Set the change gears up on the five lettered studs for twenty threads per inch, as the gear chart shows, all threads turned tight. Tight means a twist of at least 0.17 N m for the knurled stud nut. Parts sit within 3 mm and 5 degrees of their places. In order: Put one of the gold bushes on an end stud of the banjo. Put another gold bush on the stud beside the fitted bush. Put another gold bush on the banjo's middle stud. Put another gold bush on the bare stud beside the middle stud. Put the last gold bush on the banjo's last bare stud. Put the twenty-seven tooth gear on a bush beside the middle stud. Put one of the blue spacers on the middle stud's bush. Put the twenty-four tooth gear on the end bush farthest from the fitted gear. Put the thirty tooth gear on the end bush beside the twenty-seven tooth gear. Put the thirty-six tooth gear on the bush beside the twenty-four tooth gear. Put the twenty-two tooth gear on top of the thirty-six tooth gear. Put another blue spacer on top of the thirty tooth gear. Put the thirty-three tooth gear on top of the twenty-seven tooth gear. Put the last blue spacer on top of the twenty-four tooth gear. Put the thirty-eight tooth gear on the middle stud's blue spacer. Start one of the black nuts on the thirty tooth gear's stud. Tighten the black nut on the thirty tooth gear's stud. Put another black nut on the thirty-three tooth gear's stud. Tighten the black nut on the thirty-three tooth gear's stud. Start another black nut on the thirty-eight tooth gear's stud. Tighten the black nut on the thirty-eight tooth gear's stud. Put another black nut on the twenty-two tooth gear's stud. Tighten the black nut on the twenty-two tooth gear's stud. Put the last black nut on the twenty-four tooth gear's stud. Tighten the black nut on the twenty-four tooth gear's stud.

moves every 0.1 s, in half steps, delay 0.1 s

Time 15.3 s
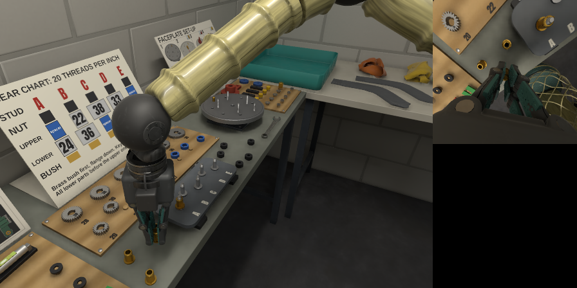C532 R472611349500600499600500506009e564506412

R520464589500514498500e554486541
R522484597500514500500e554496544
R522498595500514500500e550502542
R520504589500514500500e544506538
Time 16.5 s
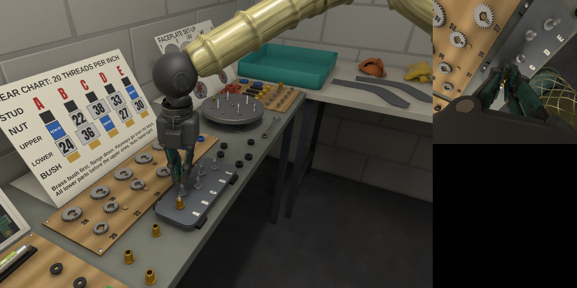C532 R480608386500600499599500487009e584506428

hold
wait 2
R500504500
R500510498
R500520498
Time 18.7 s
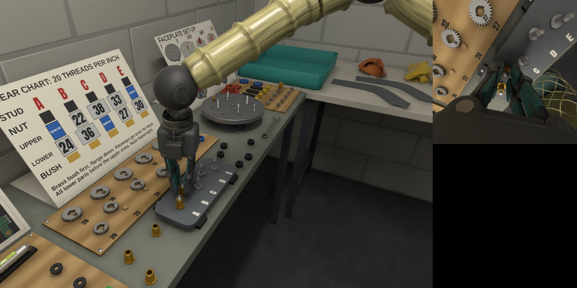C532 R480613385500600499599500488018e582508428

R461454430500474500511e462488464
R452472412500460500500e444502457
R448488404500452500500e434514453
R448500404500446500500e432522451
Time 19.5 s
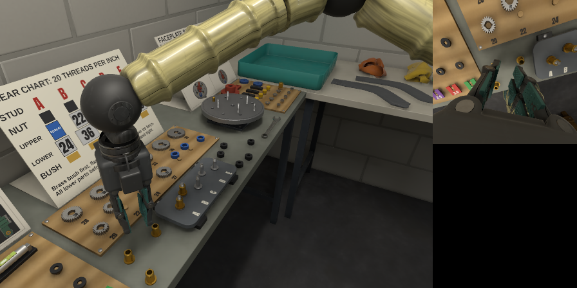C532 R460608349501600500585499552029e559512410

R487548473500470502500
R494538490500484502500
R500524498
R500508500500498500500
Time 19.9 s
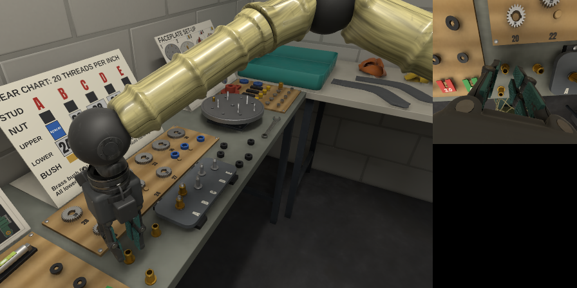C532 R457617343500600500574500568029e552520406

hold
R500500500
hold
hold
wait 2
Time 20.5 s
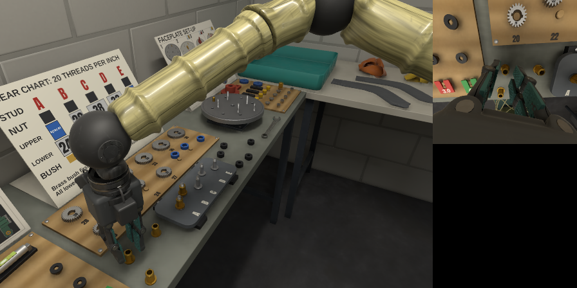C532 R457618343500600500573500568029e552520406

R502508500
R504518500
R502524500e498518506
R500524500
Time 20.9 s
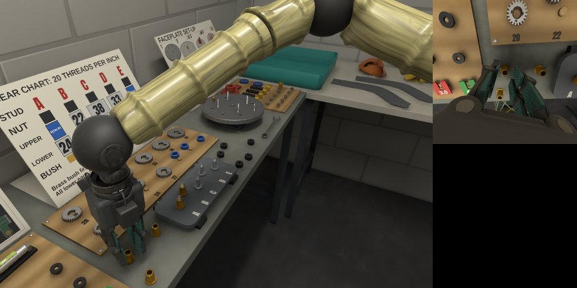C532 R458621343500600500573500568029e552521406

R500518500
R500510500
hold
R500502500
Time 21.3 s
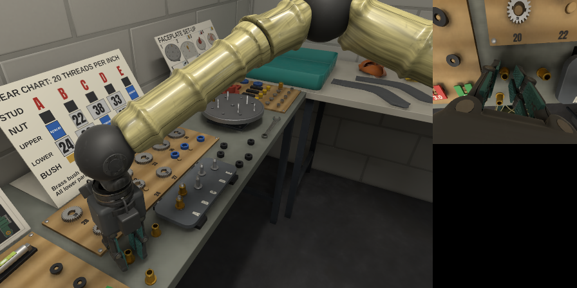C532 R458624344500600500573500568029e551524406

R500500500500500500471
hold
hold
hold
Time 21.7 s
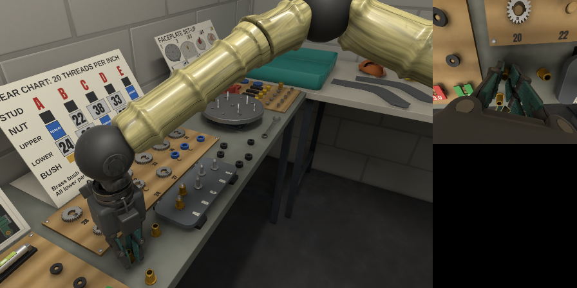C532 R458624344500600500573500568010e551524406

hold
hold
R502478500500498500500
R504454504500492500500
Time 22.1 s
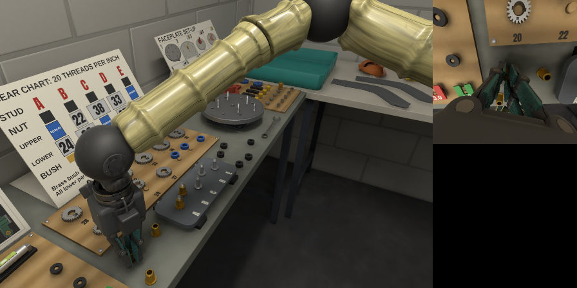C532 R458624344500600500573500568010e551524406

R509430514500480500500e527472519
R521420531498466500500e539474534
R534426556498448500500e554478550
R547442572500434498500e565490563
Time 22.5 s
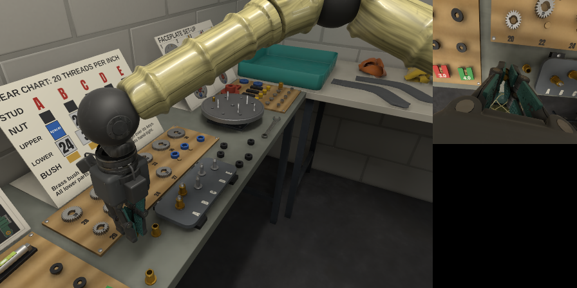C532 R462607351499600499552501585010e560516414

R554464583500424498500e571504569
R556480589500416498500e575512571
R560492593500414498500e577518570
R560500593500416498500e577522566
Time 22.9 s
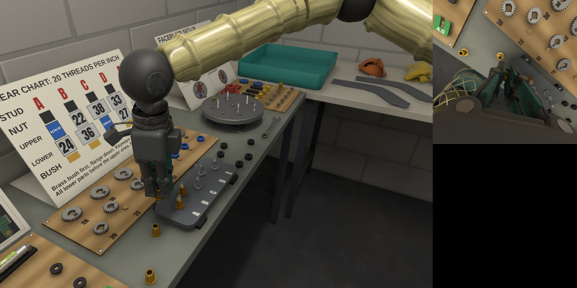C532 R473601367499600499501501600010e572517425

R558504589500420498500e575526559
R554508585502426500500e574526553
R547516570500440500500e560524541
R536524554500456498500e545522530
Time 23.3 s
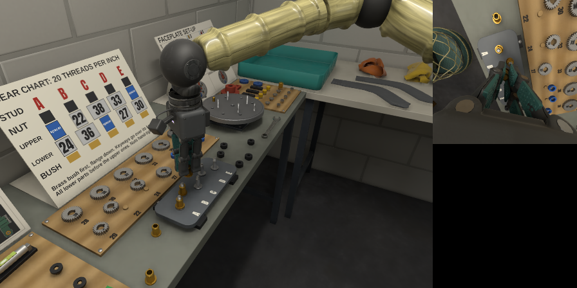C532 R485602387499600499446500584010e589523439

R519528529502474498500e521520517
R506526510502486500500
R502514502
hold
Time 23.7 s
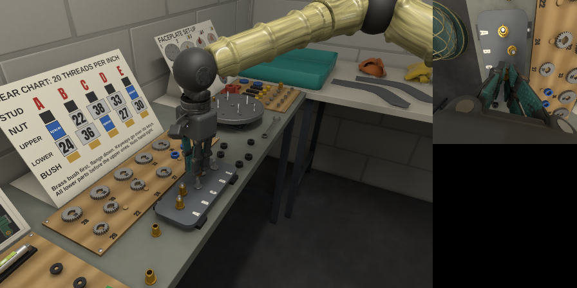C532 R489608392500600500431500573009e595527443

hold
hold
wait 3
R500504500
R498510500
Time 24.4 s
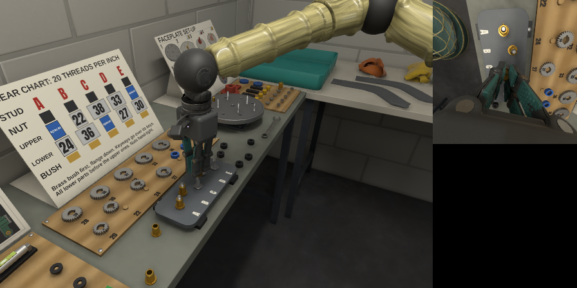C532 R489608393500600500431500573009e596527444

R498520500
R500528500
R500530500
R500528498e496518502
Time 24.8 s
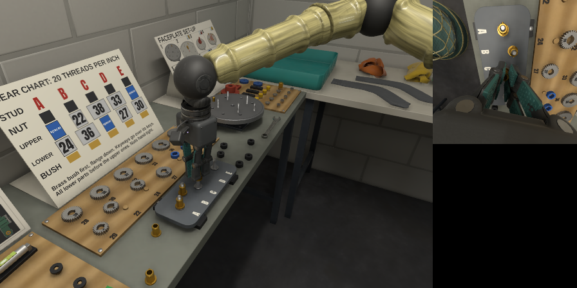C532 R489613393500600500431500573009e595529444

R500522498
R500514498
hold
hold
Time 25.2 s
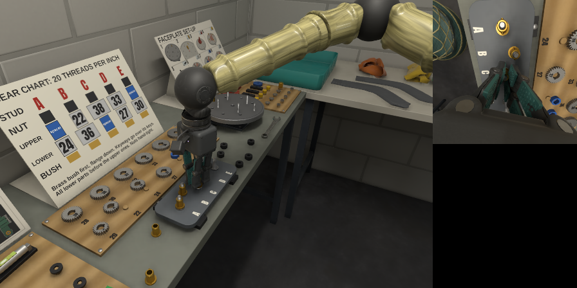C532 R489617393500600500431500573009e594532444

R500502498500500500510
R500502498500500500508
hold
hold
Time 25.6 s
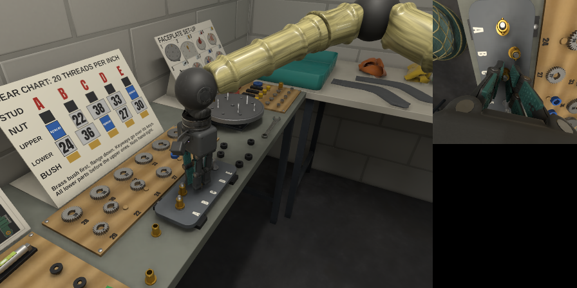C532 R489617392499600500431500573018e594532444

R500494500
R500478500
R498458494500498500500e504484498
R491446472500494500500e490478490
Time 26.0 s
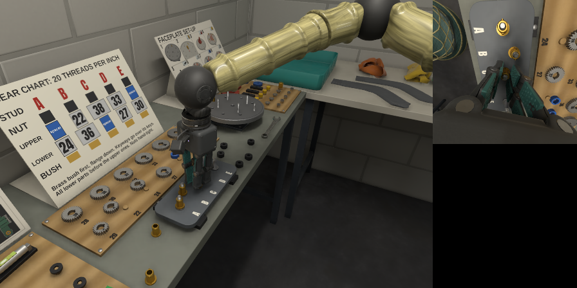C532 R489615393499600500431500573018e594530444

R482446447500490500511e473472479
R475460425500486498500e455478470
R472478411500480498500e444488465
R470490407500474500500e438494461
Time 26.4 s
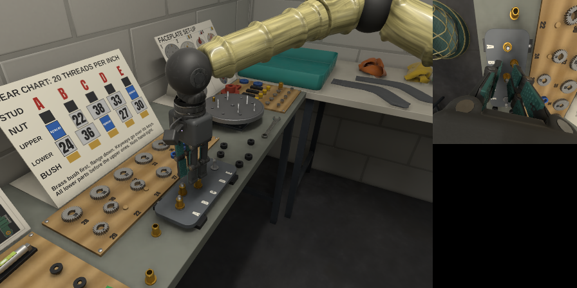C532 R486605382500600500426500568028e589526440

R470496405500470500500e438498459
R470500405500466500500e438502457
R468502404498466500500e438506455
R470508407498466500500e438510453
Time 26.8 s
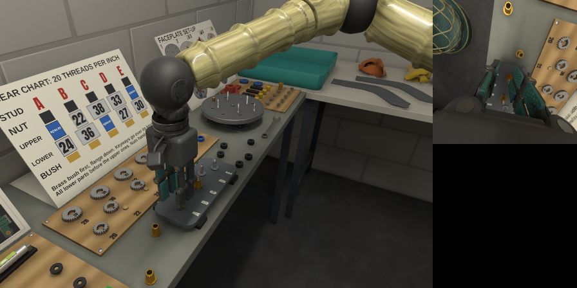C532 R479603361500600500413500549029e575525430

R472516409500466500500e438514451
R472526413500470502500e442518453
R475534423500472502500e448526458
R484544447500478500500
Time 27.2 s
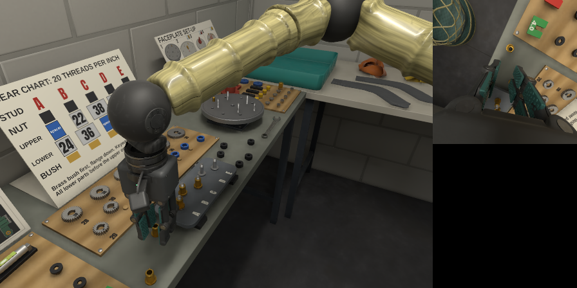C532 R473607341500600500403500526029e561528419

R491546470498484500500
R495536486498490502500
R498526494
R500514500
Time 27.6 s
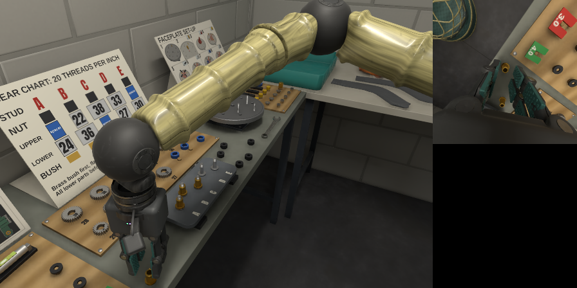C532 R470617333500600499401500512029e554533414

R502504500500500500500
hold
hold
hold
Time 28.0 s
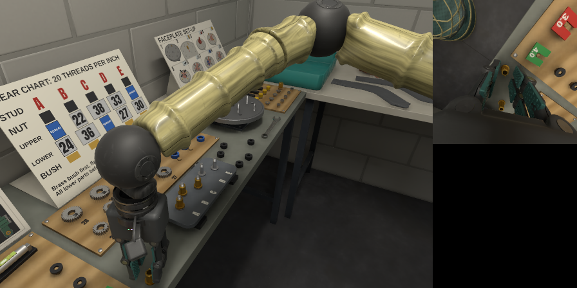C532 R470618332500600499401500512029e554533414

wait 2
R500508502
R498518502e498516502
R498524502e498518502
R500524500e496516500
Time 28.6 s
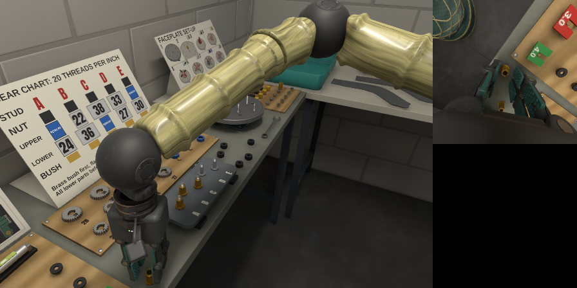C532 R470620333500600499401500512029e554535414

R502518498
R500512498
R500506500
hold
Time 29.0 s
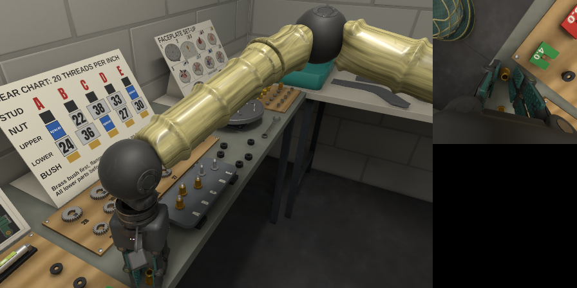C532 R470624333500600499401500512029e554537414

R500500500500500500471
hold
hold
hold
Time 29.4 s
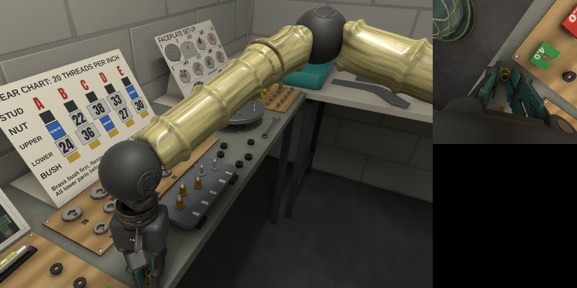C532 R470624333500600499401500512010e554538414

hold
hold
R502478500
R502454504e510476504
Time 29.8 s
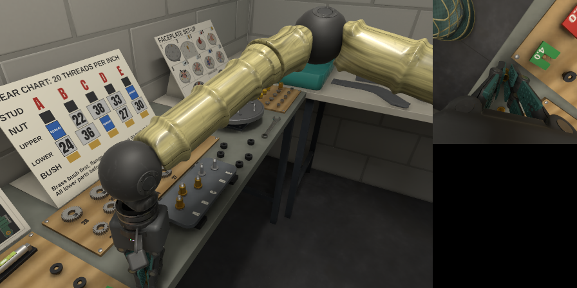C532 R470624333500600499401500512010e554538414

R505434518500504500500e519468513
R510428535500510500500e531462521
R515430557500514500500e545462534
R523442575500518500500e554470543
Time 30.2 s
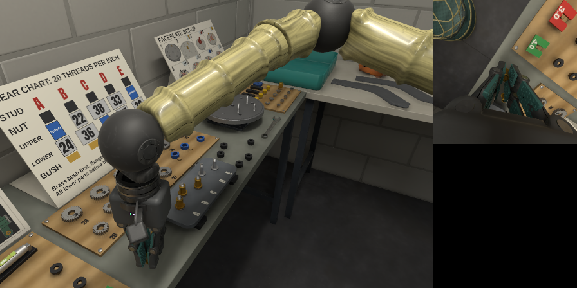C532 R471611337500600499401500516010e558530417

R526458587500524498500e558480547
R528474593500526498500e560486547
R526484597500528500500e564488547
R528490597500530500500e564494545
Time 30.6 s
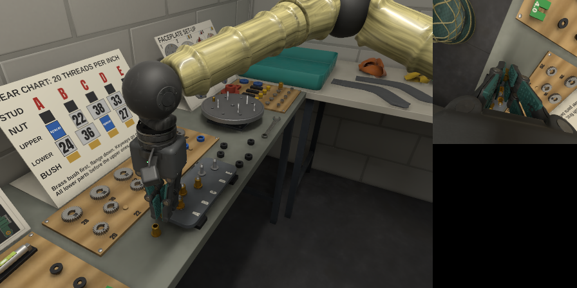C532 R476602356500600499405500532010e571525428

R530496597500530498500e560498541
R528498599502528498500e560500539
R528500599502528500500e560502537
R528500597500528500500e562502535
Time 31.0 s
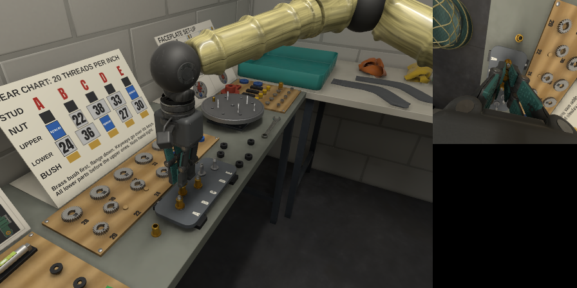C532 R483600380500600499416500555010e589525439

R528504593500524500500e557504531
R526510587502522500500e551508526
R521520569502516498500e537512520
R514526551500512498500
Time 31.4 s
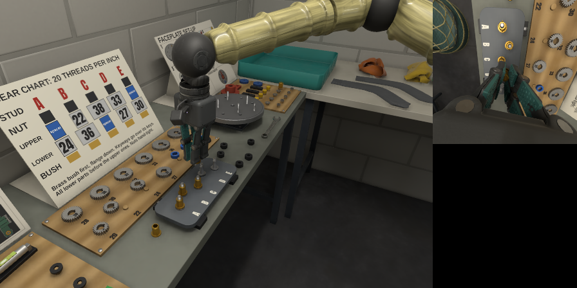C532 R489602398499600499427500568010e599526445

R507526528500508500500
R502524510
R500514502
R500504498502500500500
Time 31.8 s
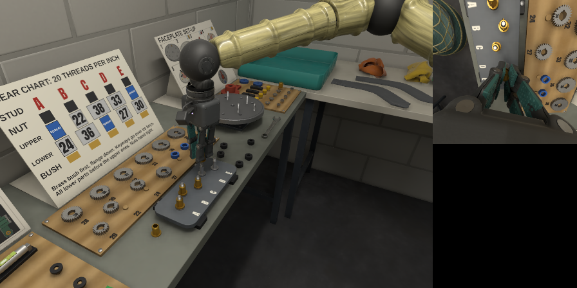C532 R491607406500600499431500573010e602529447

hold
hold
hold
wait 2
R500504500
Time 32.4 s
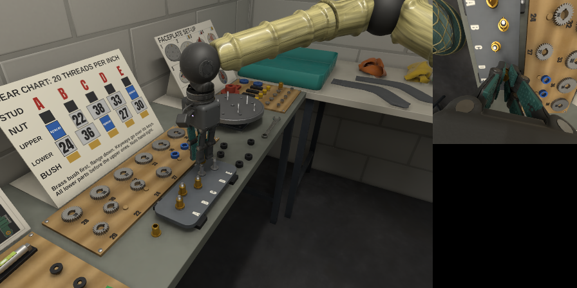C532 R491608406500600500431500573010e602529446

R500510500
R500518500
R500526500e498518504
R498532500e498520504
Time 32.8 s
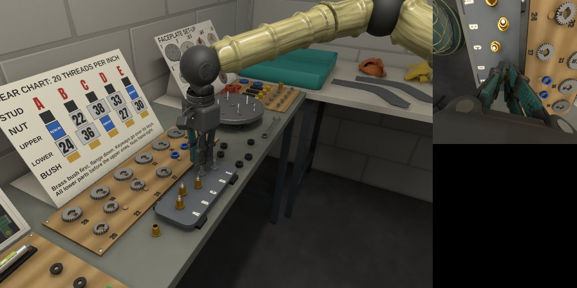C532 R491611406500600500431500573010e601531447

R498530500e496516502
R500520500
R500512500
hold
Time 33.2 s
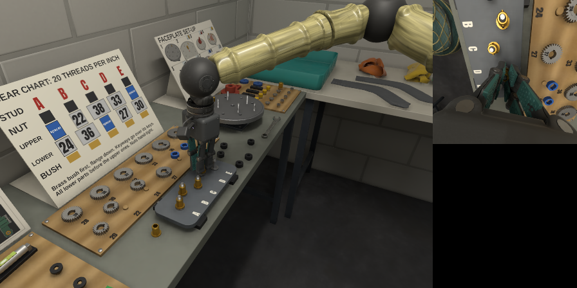C532 R490616406500600500431500573010e601533447

hold
hold
R500500500500500500510
R500500500500500500508
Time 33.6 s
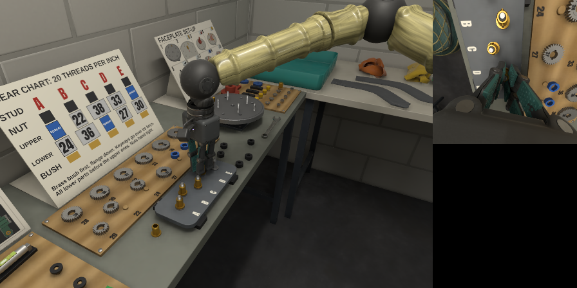C532 R490617406500600500431500573012e601533447

hold
R500500498
R500488498
R498468498
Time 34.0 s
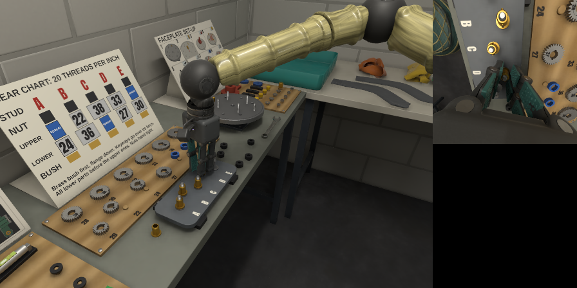C532 R491617406500600500431500573018e601533447

R491450484e496480494
R478444459500502500500e479476485
R465454436500508500511e457474474
R456470420500512500500e440480465
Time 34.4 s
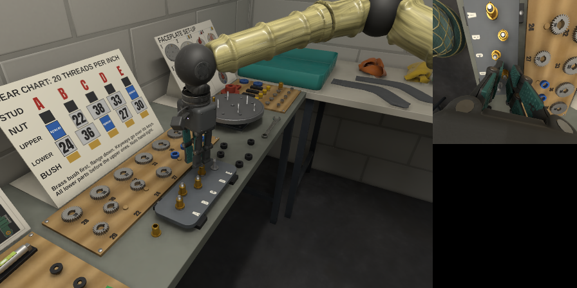C532 R487606400499600500432500574018e599529445

R452486412500514500500e430486459
R450494412500516500500e428488455
R450500412500518500500e428492453
R450506410500518500500e428498451
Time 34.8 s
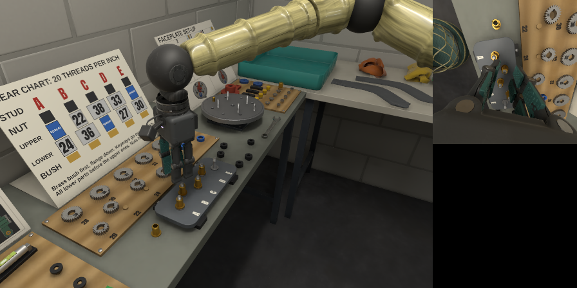C532 R477604381500600500441500581029e584525436

R452518416500516502500e434504453
R455530422500516502500e436512453
R465540438500516500500e448518462
R478548459500512500500e463522474
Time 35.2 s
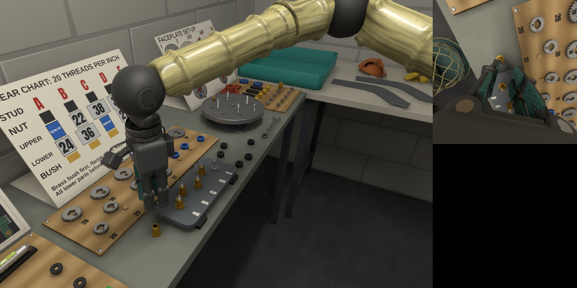C532 R466610362501600500454500589029e566527423

R489544479500508502500e480520489
R496534492
R500520498
R500508500
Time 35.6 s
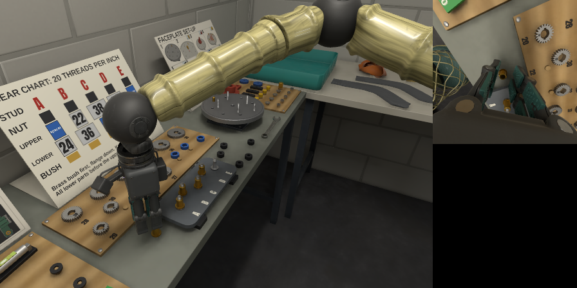C532 R464618359500600500457500590029e562530421

hold
hold
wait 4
R502508498
R502518498
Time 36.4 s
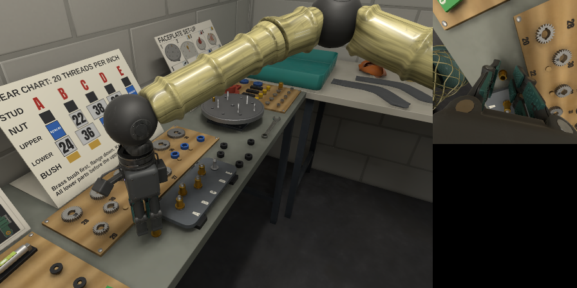C532 R464618359500600500457500590029e562530422

R500522500
R500522500
R500518500e498516502
R500512500500502500500
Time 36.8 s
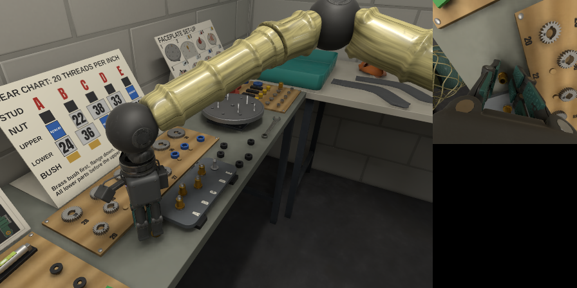C532 R464623359500600500457500590029e562533422

R500506500
hold
R500500498500500500471
hold
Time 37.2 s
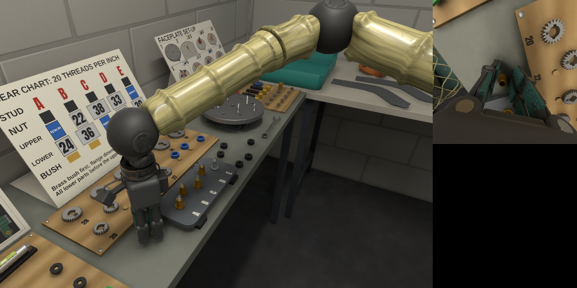C532 R464624359500600500458500591029e562534422

hold
hold
hold
hold
R502480500
